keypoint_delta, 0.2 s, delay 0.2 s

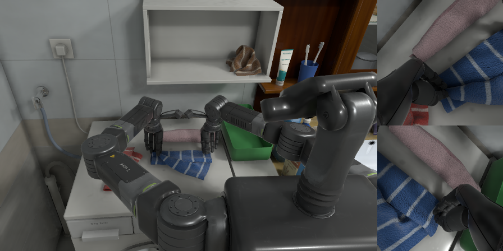R 95 752 887, 2 92 -39, -13 39 91, 0, tips 14 42 123, 22 51 125, 3 50 125, -12 51 122, -28 52 109. L -100 752 876, 2 92 -39, 0 -39 -92, 1, tips 16 -37 125, 21 -53 126, 5 -52 126, -12 -47 122, -27 -49 109. Base. Camera 786, 2 58 82, 100 -3 0

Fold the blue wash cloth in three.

R499492492499502501499504510t500492501i500508501m500508501r500508500l499507501 L500500500500502505500498496t502473489i498515493m500508496r500500500l500500500 B500500500
